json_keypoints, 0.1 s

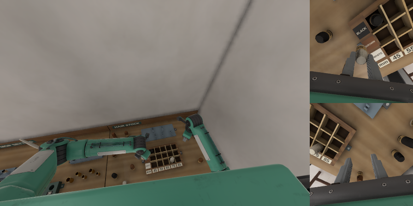R 440 -268 163, 0 1 -100, 77 -64 0, 42. L 365 50 104, 0 0 -100, -64 -77 0, 25. Base. Head -6 47. Camera 134 -9 881, 68 -8 -73, -11 -99 0
{"right": {"points": [439.2, -268.3, 283.2, 415.7, -247.8, 163.2, 463.5, -287.4, 163.1]}, "left": {"points": [364.8, 49.4, 223.8, 350.2, 32.6, 103.7, 379.0, 67.0, 103.8]}, "base": [0.0, 0.0, 0.000], "head": [-0.111, 0.820]}

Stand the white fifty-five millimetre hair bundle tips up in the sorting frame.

{"right": {"points": [485.5, -316.0, 282.2, 461.8, -295.5, 162.3, 509.6, -335.1, 162.1]}, "left": {"points": [349.4, 3.9, 224.1, 343.0, -3.8, 104.1, 355.9, 11.7, 104.1]}, "base": [-0.1, 0.0, 0.000]}
